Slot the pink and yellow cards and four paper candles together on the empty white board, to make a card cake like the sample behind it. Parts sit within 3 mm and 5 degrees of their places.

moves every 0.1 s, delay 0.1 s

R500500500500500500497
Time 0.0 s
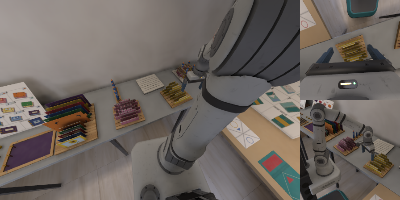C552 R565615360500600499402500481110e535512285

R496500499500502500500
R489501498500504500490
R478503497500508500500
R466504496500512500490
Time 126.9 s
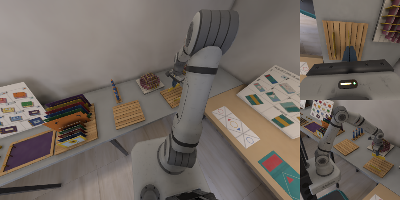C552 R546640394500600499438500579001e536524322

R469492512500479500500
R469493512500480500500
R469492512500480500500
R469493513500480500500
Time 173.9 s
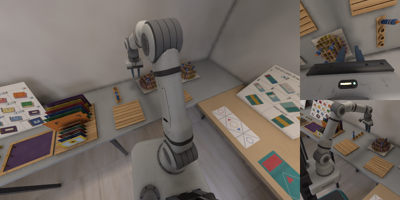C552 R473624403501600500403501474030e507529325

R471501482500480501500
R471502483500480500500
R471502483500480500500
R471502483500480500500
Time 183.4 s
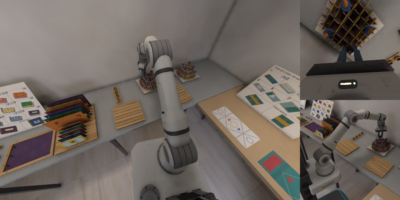C552 R487644434500600499470499405027e509551351

hold
hold
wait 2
R500491500
R500481500
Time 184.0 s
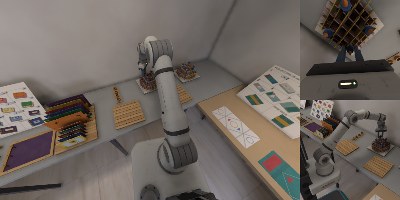C552 R487644434500600499470499405027e509551351

R501467500
R501458498500500500529
R504453492
R506453485500500500540
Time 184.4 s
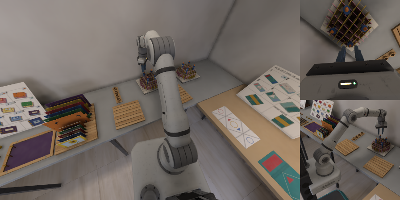C552 R487630433500600500470499405032e510547348

R510456479500500500540
R511460476500500500540
R509469480500500500540
R506478486500500500540
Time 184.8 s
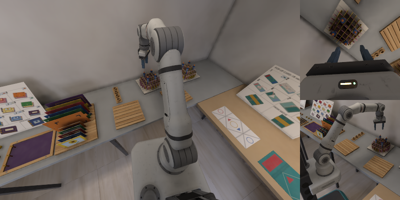C552 R491613425500600500470500405068e513537338

R503490493499500500538
hold
hold
hold
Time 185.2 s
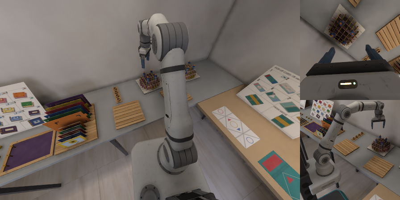C552 R492609422499600500470499405099e515533334

hold
hold
hold
hold
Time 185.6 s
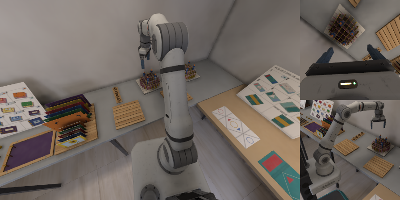C552 R492609422500600499470499405110e515533334

hold
hold
hold
hold
